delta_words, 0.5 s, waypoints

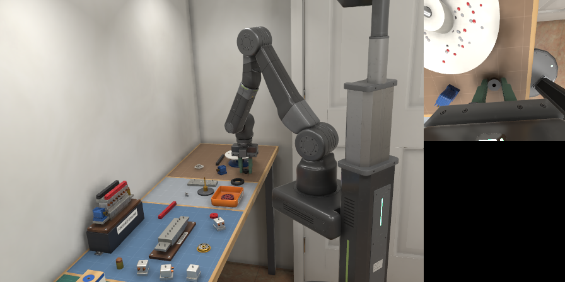R 102 673 1625, 0 100 0, 95 0 -30, 30. Camera 688, -2 31 95, 100 7 0

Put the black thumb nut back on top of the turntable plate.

R up 9 close 30
